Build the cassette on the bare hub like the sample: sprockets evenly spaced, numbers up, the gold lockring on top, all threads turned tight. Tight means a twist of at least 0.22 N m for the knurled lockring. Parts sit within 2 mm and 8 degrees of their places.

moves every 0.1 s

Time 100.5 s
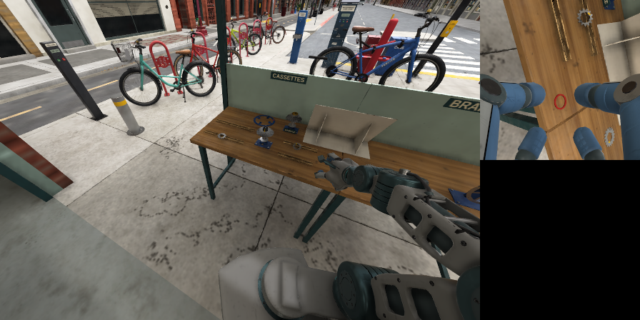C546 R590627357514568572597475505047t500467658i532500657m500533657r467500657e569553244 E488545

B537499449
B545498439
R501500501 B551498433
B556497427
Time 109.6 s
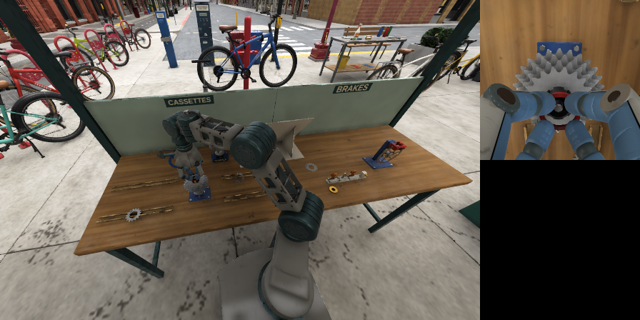C546 R444642364500600500556500583022t500480658i520500658m500521658r479500658e506569327 E488545

R500502500
hold
hold
hold
R500502500
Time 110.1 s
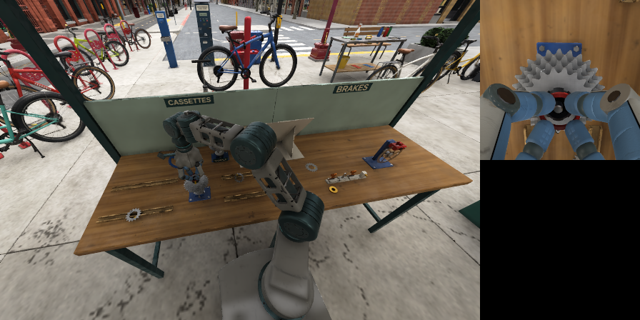C546 R444642364500600500556500583022t500480658i520500658m500521658r479500658e506569327 E488545

R500503499
R500504499
R500504499
R500504500
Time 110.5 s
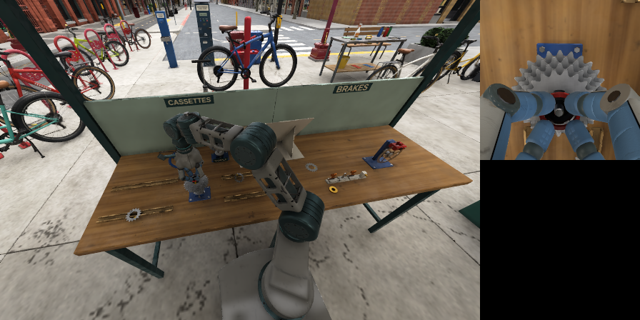C546 R444644364500600500556500583022t500480658i520500658m500521658r479500658e506569327 E488545

R500503500
R500502500
hold
hold
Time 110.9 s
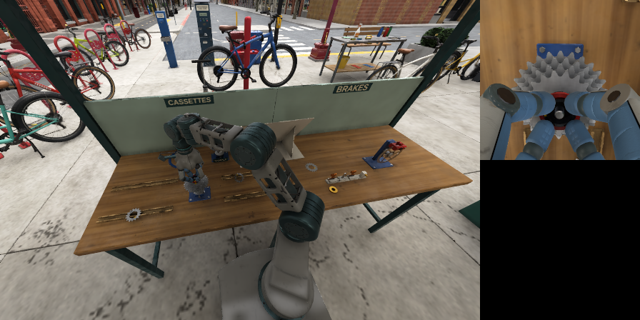C546 R444645364500600500556500583022t500480658i520500658m500521658r479500658e506569327 E488545

hold
Rt500508496i489500494m500489494r512500494
Rt500501498i498500497m500497497r503500497
Rt500492499i507500499m500506499r494500499
Rt500490500i511500500m500509500r491500500
Rt500490501i511500501m500511501r490500501
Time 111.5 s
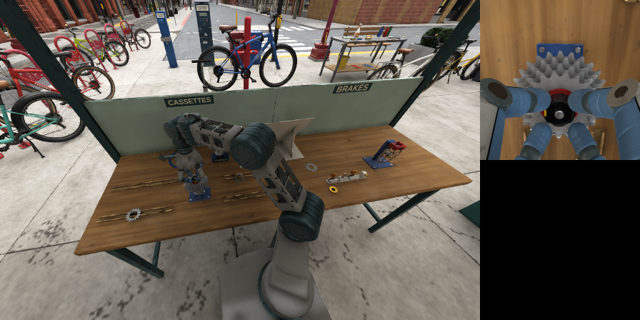C546 R444644364500600500556500583035t500472657i526500657m500526657r473500657e506569327 E488545

Rm500506501r494500501
Ri502500500
hold
R501496500t500489500i511500500m500511500r489500500
R501490500t500487500i513500500m500513500r487500500
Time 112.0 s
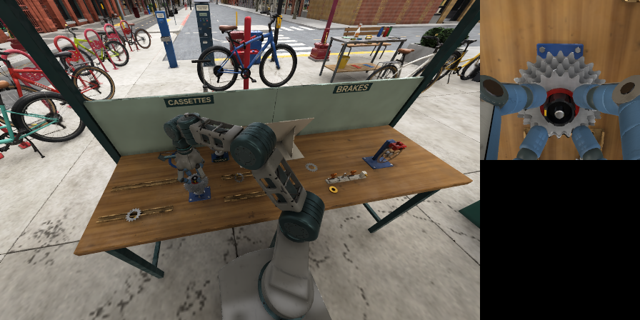C546 R444644364500600500556500583046t500467658i532500657m500532658r468500658e506569327 E488545

R509486503501499502500
R523487506504498505500
R541492511511496513500
R556498514519495521500
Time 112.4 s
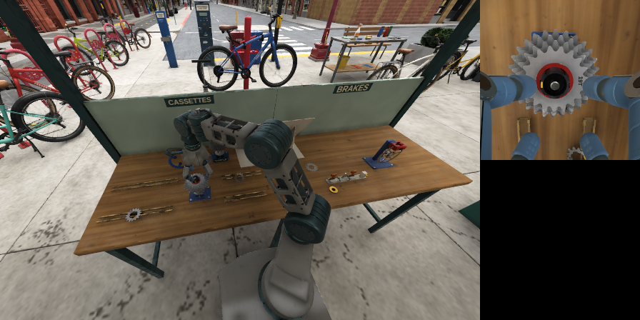C546 R453640367491599507553499585068t500456658i543500657m500543658r457500658e519564322 E488545

R564503515526494525500
R565507515530494523500e578484444
R563510514529496517500e558491451
R562511514524497508500e539495465
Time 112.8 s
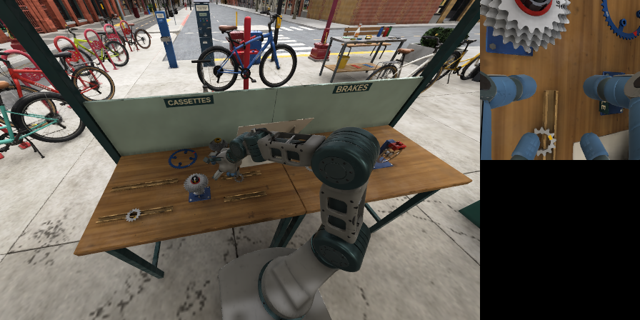C546 R478642375460581542550480585068t500456658i543500657m500543658r457500658e550556302 E488545

R561512516518498499500
R560512518513499493500
R560512517509499489500
R560512517507499487500
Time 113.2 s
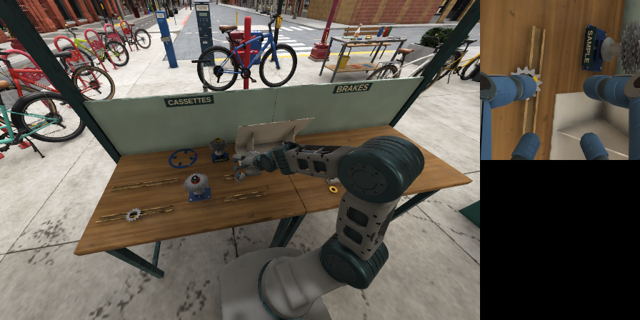C546 R504646382464573558545459580068t500456658i543500657m500544658r457500658e559555296 E488545

R560512518507500486500
R560512518506500485500
R560511517505500485500
R560511518505500485500
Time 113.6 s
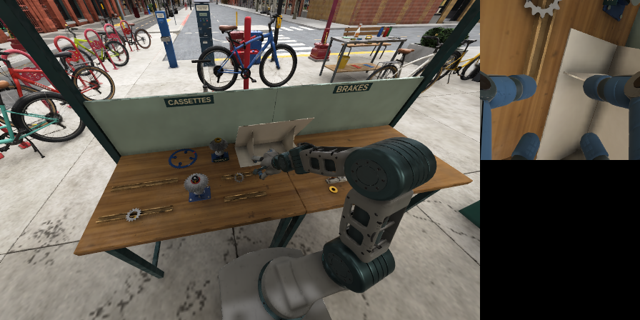C546 R530651389479574564534444576068t500456658i543500657m500544658r457500658e563556297 E488545

R560512517504500484500
R559512518503500484500
R559511518502500484500
R559511518501500485500e511511514
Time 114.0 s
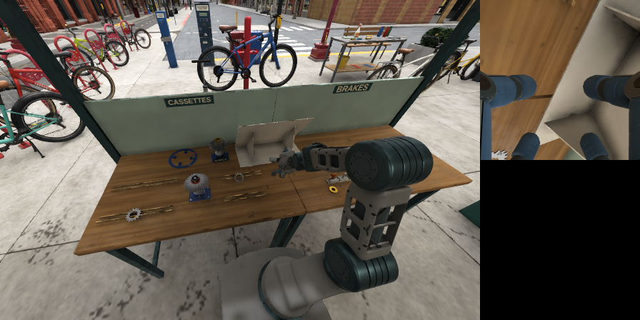C546 R556656397495574568519434573068t500456658i543500657m500544658r457500658e566558302 E488545

R559511518495500486500e513513515
R559511518488499487500
R559511520478498490500
R557510521469497494500
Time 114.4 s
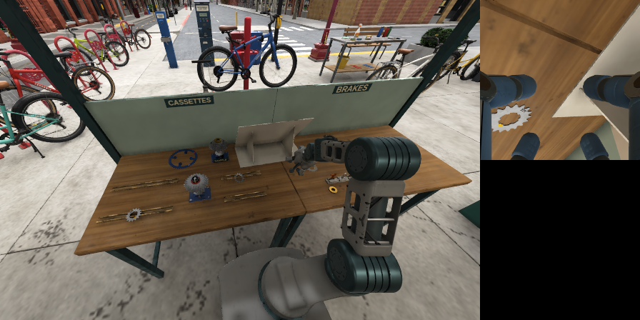C546 R581662405508584554506445584068t500456658i543500657m500544658r457500658e573564312 E488545

R551508519465496499500
R541506516465495504500
R532505512470495506500
R523504508480496505500
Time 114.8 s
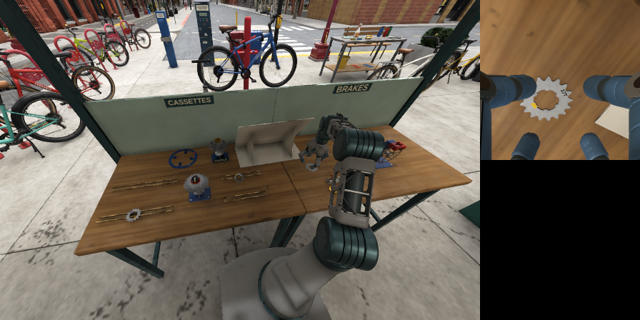C546 R600665410503600509500491600068t500456658i543500657m500544658r457500658e580578337 E488545

R516503505490498503500
R510502503
R506502503
hold
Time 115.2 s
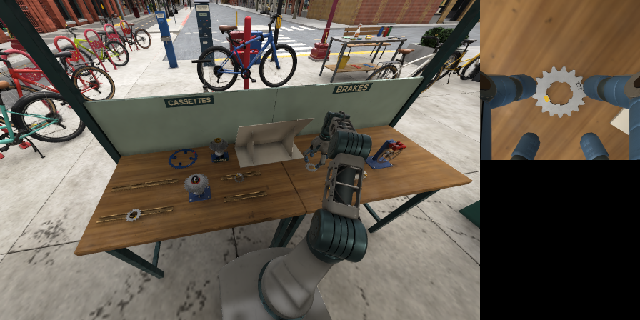C546 R605666412500600500498500600068t500456658i543500657m500544658r457500658e582585345 E488545

hold
hold
hold
R500507500
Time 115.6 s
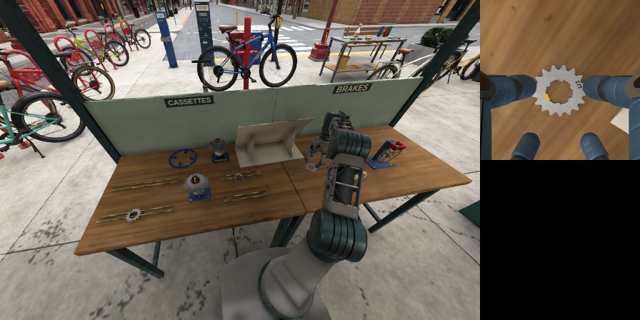C546 R605666412500600501498499600068t500456658i543500657m500544658r457500658e582585345 E488545

R500514499
R500520499
R499521500
R499518500
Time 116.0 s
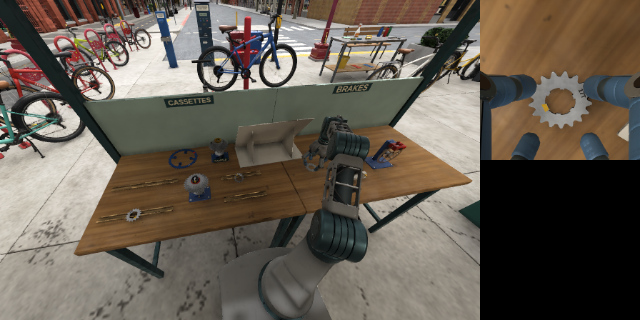C546 R605673412500600500498500600068t500456658i543500657m500544658r457500658e583588346 E488545

R499514500
R500509500
R500506500
R500503500
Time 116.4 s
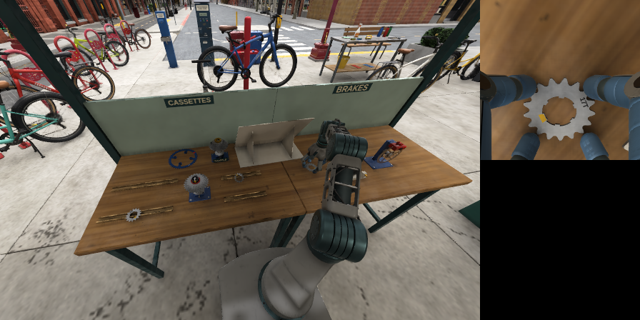C546 R605677412500600500498500600068t500456658i543500657m500544658r457500658e583589347 E488545

Rt500507500i495500500m500494500r506500500
Rt500512500i488500500m500488500r512500500
Rt500513500m500488500r512500500
Rt500513500i488500500m500487500r513500500
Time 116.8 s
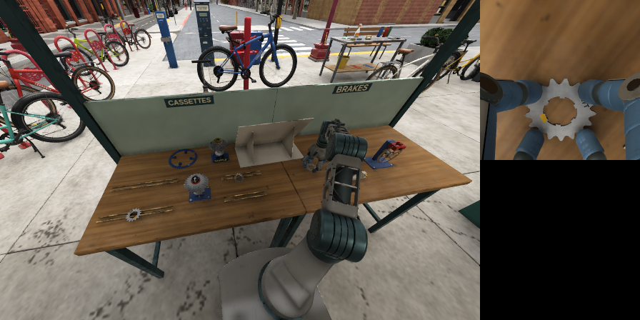C546 R605677412500600500498500600050t500466658i535500657m500535658r465500658e583589347 E488545

Rt500509500i495500500m500491500r509500500
Rt500504498i495500498m500495498r506500498
Rt500507496i490500496m500490495r510500495
Rt500509495i487500494m500487493r514500493
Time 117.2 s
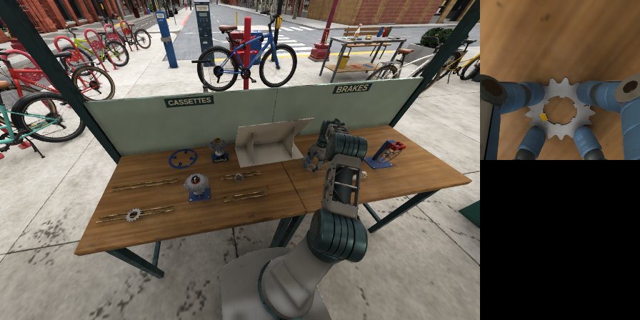C546 R605677412500600500498500600048t500466658i535500658m500534658r465500659e583589347 E488545

hold
Rm500487495r514500495
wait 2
R500498500
R499493500
R492484497504502499500e497485485
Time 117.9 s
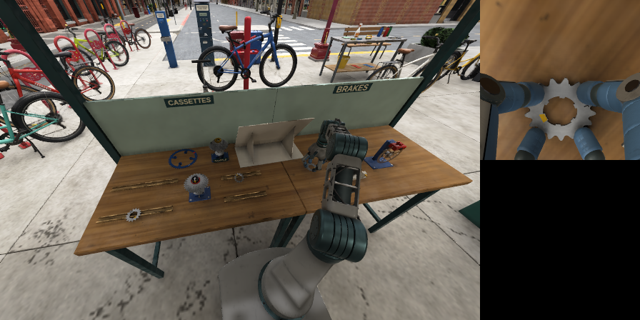C546 R605677412500600500498500600049t500466658i535500657m500534658r465500658e583589346 E488545

R483479494510505497500
R471481489520507495500
R459486485528508495500
R450488481533508498500
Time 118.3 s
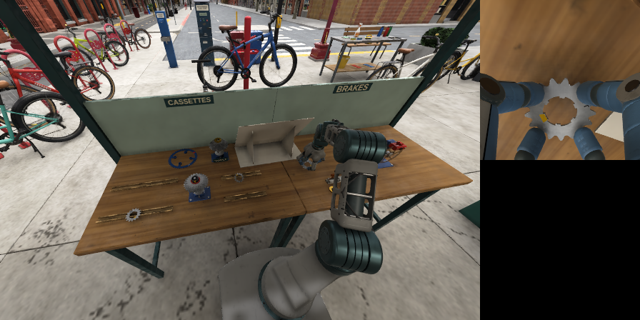C546 R593669409507596526506473596049t500466658i535500657m500534658r465500658e577573329 E488545

R445488479536508502500
R442488479531507508500
R441487479523506513500e484487463
R441487481513505516500e486491472
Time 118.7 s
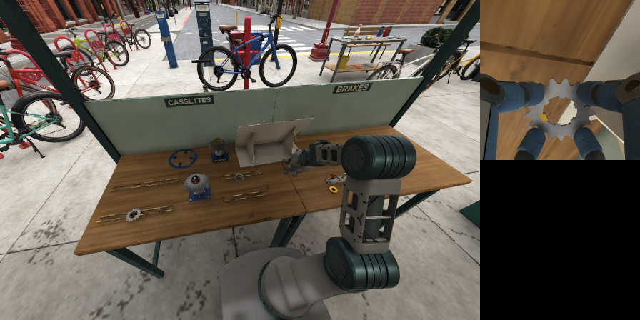C546 R570663401505577564521436574049t500466658i535500657m500534658r465500658e569562308 E488545

R441487482505504518500
R441488483500503519500
R441488483497503519500
R441487483496503518500
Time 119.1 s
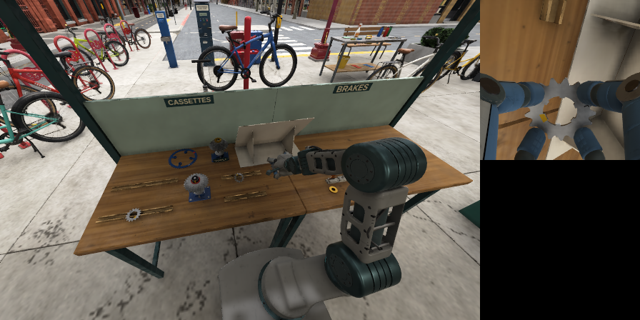C546 R545657393489573567542442570049t500466658i535500657m500534658r465500658e564558301 E488545

R441487483495503518500
R441487483494503518500
R442487483493504517500
R441487483493504517500
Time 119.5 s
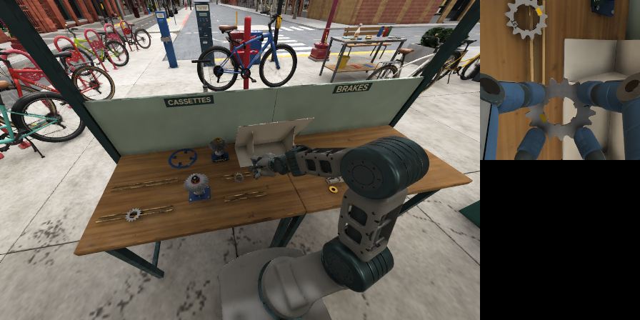C546 R519652386474574562558461572049t500466658i535500657m500534658r465500658e560556297 E488545

R441487483492503516500e491500496
R442487483491503515500
R442486483490504515500
R441486484486505511500
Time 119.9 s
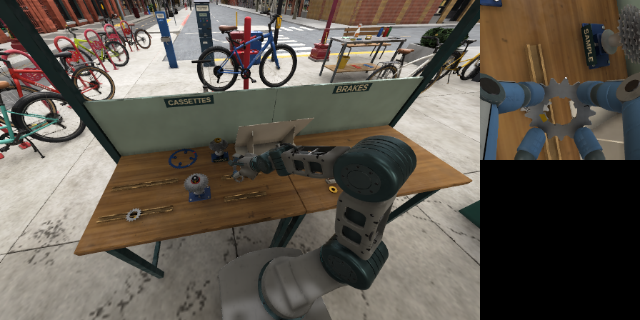C546 R494646379460574554568485571049t500466658i535500657m500534658r465500658e556556297 E488545

R440486485481505504500
R439486485475506495500
R439487486470508486500
R439488486470509479500
